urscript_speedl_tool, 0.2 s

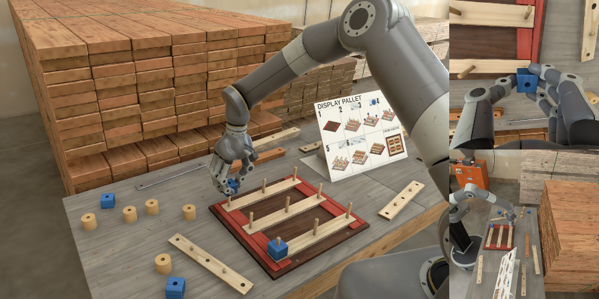R 19 588 850, -8 100 -3, -86 -8 -51, 34, tips 0 -25 175, 30 16 177, 0 33 179, -30 15 175. Base. Camera 701, 0 48 88, 100 0 0

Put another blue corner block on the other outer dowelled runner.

speedl(in_tool([-0.003, -0.006, 0.021, 0.00, 0.00, 0.00]), a=5)
rq_move(223)
set_thumb([0.000, 0.000, 0.000])
set_index([0.000, 0.000, 0.000])
set_middle([0.000, 0.000, 0.000])
set_ring([0.000, 0.000, 0.000])
set_base([0.000, 0.000, 0.00])
